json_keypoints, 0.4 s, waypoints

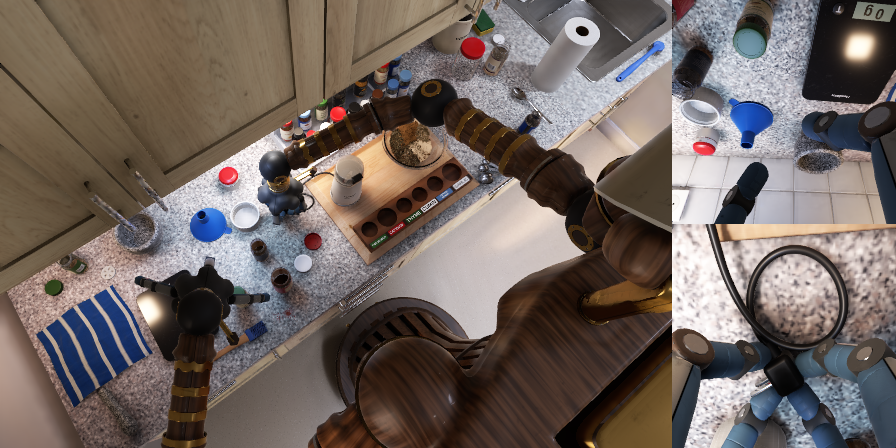R 653 125 35, 0 0 -100, -65 76 0, 26, tips 0 -28 177, 22 4 176, -1 18 173, -17 2 173. L 511 432 256, 40 -3 -91, -65 69 -31, 48, tips 0 34 179, 146 0 158, 0 -34 179, -145 0 158. Base. Camera 171 337 1333, 25 -23 -94, -60 -80 3
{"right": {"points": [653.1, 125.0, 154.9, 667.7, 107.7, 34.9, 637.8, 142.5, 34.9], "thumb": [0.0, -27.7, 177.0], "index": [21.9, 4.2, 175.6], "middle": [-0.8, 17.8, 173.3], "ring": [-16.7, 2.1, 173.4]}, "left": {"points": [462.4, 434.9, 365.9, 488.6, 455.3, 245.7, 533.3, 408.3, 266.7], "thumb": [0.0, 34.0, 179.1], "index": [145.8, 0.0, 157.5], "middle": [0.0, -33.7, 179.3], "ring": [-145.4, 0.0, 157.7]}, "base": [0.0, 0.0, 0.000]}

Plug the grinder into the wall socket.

{"right": {"points": [661.1, 123.2, 179.4, 670.9, 119.2, 58.8, 654.0, 145.0, 60.6], "thumb": [0.0, -11.2, 168.4], "index": [0.5, -0.4, 163.4], "middle": [0.0, 1.9, 163.5], "ring": [-1.1, 0.1, 163.3]}, "left": {"points": [495.1, 394.0, 339.3, 558.3, 418.4, 234.6, 561.8, 350.8, 243.2], "thumb": [0.0, 34.3, 179.2], "index": [146.0, 0.0, 157.7], "middle": [0.0, -34.1, 179.4], "ring": [-146.1, 0.0, 157.0]}, "base": [0.1, 0.0, 0.000]}
